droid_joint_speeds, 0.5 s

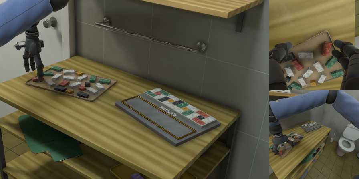R joints 114 9 -111 93 -71 23 99, 757 104 76, -1 0 -100, 25 97 0, 112, tips 0 -71 177, 15 63 178, -15 63 178. Torso joints 540. Base. Camera -149 -1284 793, 69 57 -44, 66 -75 5

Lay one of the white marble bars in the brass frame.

[0.02, -0.03, -0.18, -0.32, 0.04, 0.12, 0.17, 0.50, 0.000, 0.026, 0.000, 0.000, -0.033, -0.018, 0.000, -0.033, -0.018, 0.000, 0.000, 0.000, 0.000]
